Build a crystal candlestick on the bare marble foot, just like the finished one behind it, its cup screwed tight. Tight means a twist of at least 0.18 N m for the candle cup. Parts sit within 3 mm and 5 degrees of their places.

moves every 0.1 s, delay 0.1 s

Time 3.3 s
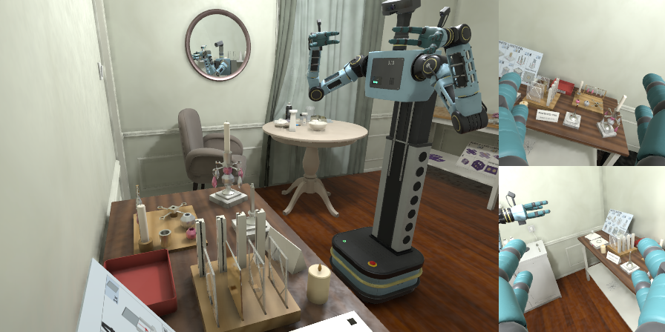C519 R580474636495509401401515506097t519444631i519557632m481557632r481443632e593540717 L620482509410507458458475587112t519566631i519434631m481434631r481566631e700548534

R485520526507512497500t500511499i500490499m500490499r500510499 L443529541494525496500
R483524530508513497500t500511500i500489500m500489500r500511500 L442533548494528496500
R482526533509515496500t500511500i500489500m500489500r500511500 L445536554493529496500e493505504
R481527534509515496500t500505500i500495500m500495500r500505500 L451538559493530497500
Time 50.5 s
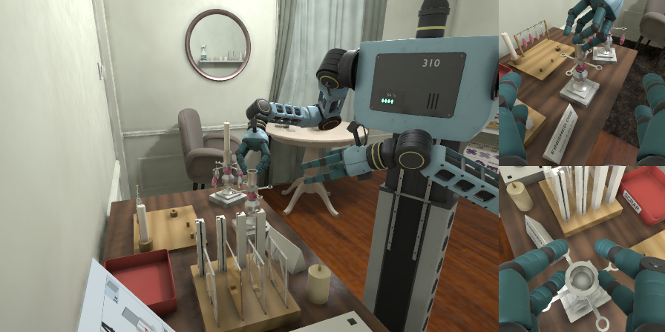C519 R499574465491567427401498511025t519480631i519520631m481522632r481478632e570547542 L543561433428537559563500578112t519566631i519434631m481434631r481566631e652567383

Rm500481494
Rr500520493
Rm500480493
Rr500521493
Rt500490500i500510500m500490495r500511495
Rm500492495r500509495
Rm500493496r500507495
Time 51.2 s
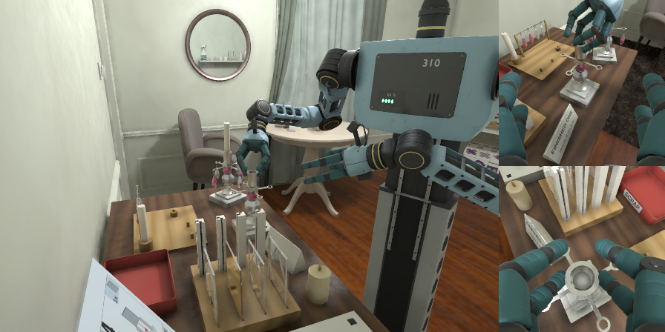C519 R499575465491567427401498511027t519478631i519521631m481522631r481478631e571547542 L543561433428537559563500578112t519566631i519434631m481434631r481566631e652567383

Rm500494497r500506496
Rm500495498r500505497
Rm500497498r500504498
R502493505m500498499r500503499
R503483514m500499499r500501500
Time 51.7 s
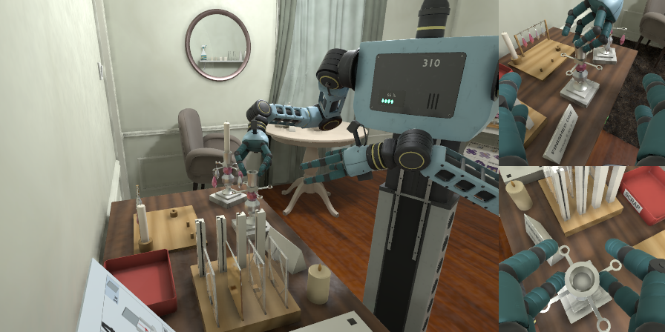C519 R499575465491567427401499511044t519470631i519530631m481524629r481477629e571547542 L543561433428537559563500578112t519566631i519434631m481434631r481566631e652567383

R505472523502497500500t500503499i500496499m500497500r500502500e504496502
R507464528504491500500t500509498i500486497m500489498r500510499e496495504
R508467525507481501500t500517495i500475492m500480494r500520494e478500503
R509476516512469502500t500519494i500471489m500476491r500524491e457495508
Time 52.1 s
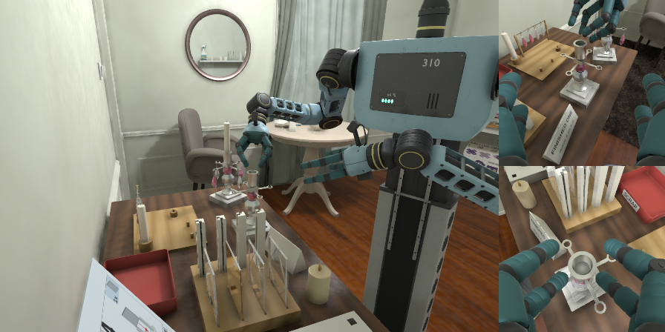C519 R500568471493569428400498508038t519473630i519527631m481521629r481479629e572545543 L543561433428537559563500577112t519566631i519434631m481434631r481566631e652567383

R509487506515458504500t500496502i500507502m500511503r500490503e442488512
R508494499517451508500e435477514
R508497495516448511500m500519506r500481506e435468513
R508499494514447513500e439466508
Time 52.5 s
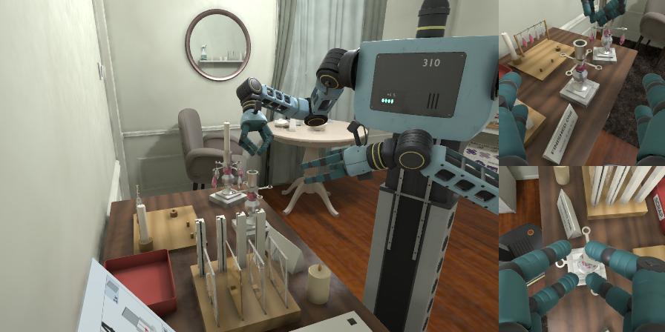C519 R503562475516578440405495468021t519479630i519516628m481516629r481484629e557542546 L543561433428537559563500578112t519566631i519434631m481434631r481566631e652567383

R509499493512447514500e445468503
R508500494510447514500e451471498
R507500494508447515500e456472495
R506501494506447515500
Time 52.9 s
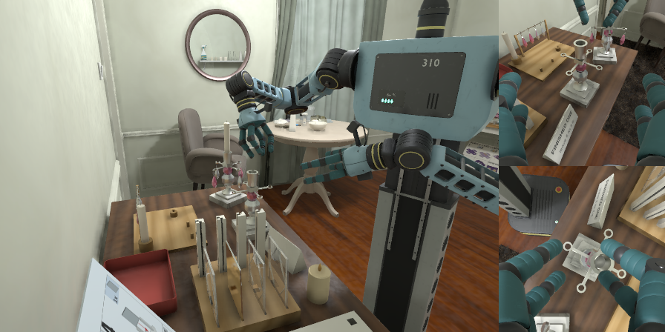C519 R506563474532590471448491415036t519474631i519526631m481526631r481474631e534530547 L543561433428537559563500578112t519566631i519434631m481434631r481566631e652567383

R505501494504446515500
R504501494502446514500
R503501495501446513500
R502501495500446512500
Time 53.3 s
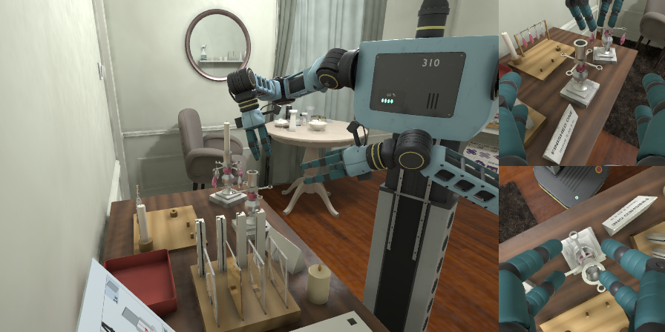C519 R507564473528596491499491400036t519474631i519526631m481526631r481474631e526524545 L543561433428537559563500578112t519566631i519434631m481434631r481566631e652567383

R501501495498446512500
R500502495497445511500
R499502496496445509500
R498503496496445508500
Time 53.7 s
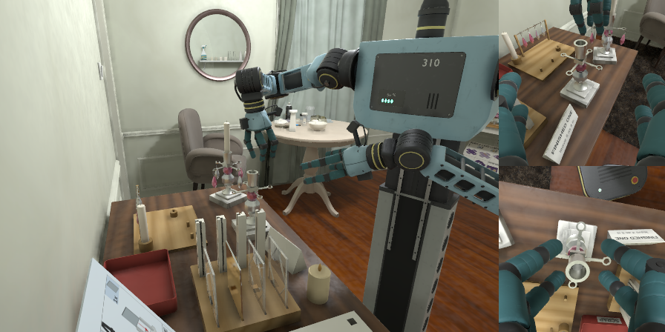C519 R507564471516599504558494419036t519474631i519526631m481526631r481474631e520519542 L543561433428537559563500578112t519566631i519434631m481434631r481566631e652567383

R497502496496445507500
R495503496496444506500
R494503496496444504500
R493503496496444503500e501498501
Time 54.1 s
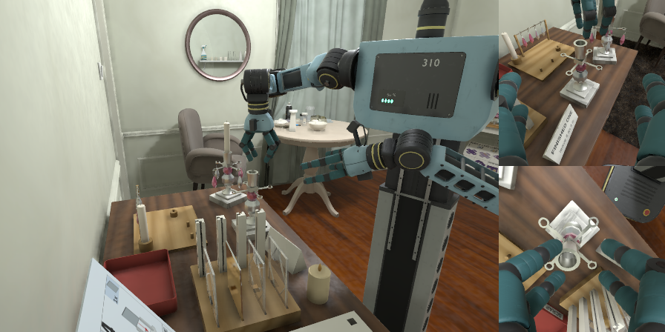C519 R505566470504600505597498476036t519474631i519526631m481526631r481474631e519517541 L543561433428537559563500578112t519566631i519434631m481434631r481566631e652567383

R492503496496445502500e501496502
R491503496497445501500e500497502
R491503497497448500500e500499500
R492503497498453500500e499498500
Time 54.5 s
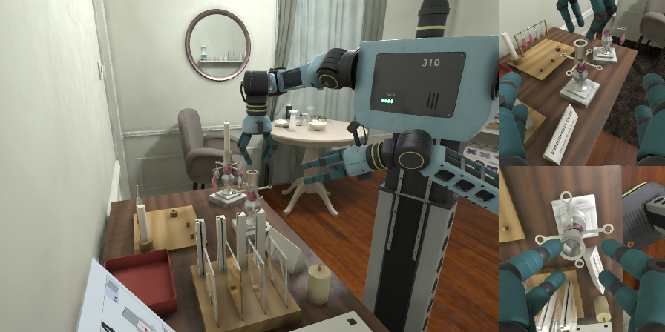C519 R502567469500600502595499530036t519474631i519526631m481526631r481474631e519516541 L543561433428537559563500578112t519566631i519434631m481434631r481566631e652567383

R494508498498463500500
R497516498499476500500
R499518499499487500500
hold
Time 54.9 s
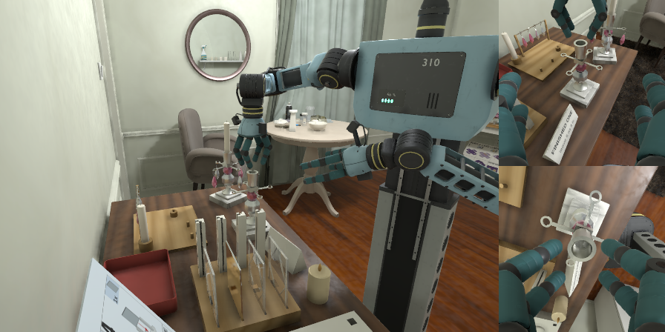C519 R499569468500600500572500569036t519474631i519526631m481526631r481474631e518516541 L543561433428537559563500578112t519566631i519434631m481434631r481566631e652567383

hold
hold
hold
hold
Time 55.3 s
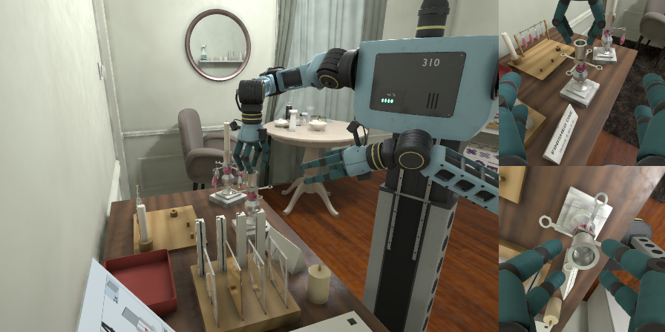C519 R499573467500600500569500573036t519474631i519526631m481526631r481474631e518516541 L543561433428537559563500578112t519566631i519434631m481434631r481566631e652567383

hold
R502505500
R502510501
R502514501e501504500
R502514501500499501500e502506500
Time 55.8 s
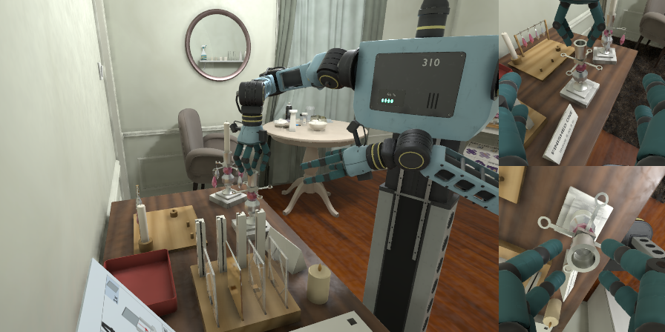C519 R499575468500600500569500573036t519474631i519526631m481526631r481474631e518516541 L543561433428537559563500578112t519566631i519434631m481434631r481566631e652567383

R502510501e502505500
Re502504500
hold
hold
